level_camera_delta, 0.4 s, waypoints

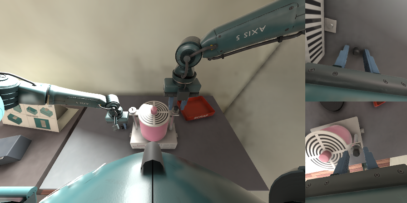R 95 307 269, 1 100 0, 100 -1 -1, 37. L -184 543 314, 0 100 0, -100 0 0, 36. Base. Head 0 46. Camera 558, 0 72 70, 100 0 0

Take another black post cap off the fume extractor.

R500500500500500500463 L500500500500500500500 B500500500
